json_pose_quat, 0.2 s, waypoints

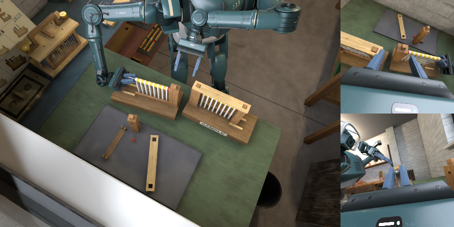R 268 -420 1021, 45 72 52, 85 -52 -2, 15. L 327 -202 1101, 63 -40 -66, -52 -86 2, 68. Base. Camera 825 -390 1907, -37 10 -92, 22 98 1
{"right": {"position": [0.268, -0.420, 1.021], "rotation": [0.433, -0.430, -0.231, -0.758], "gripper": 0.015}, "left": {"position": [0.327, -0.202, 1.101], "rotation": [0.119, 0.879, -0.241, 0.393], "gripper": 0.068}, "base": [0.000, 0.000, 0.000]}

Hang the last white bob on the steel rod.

{"right": {"position": [0.267, -0.420, 1.021], "gripper": 0.028}, "left": {"position": [0.327, -0.203, 1.101], "rotation": [0.119, 0.879, -0.242, 0.392]}}
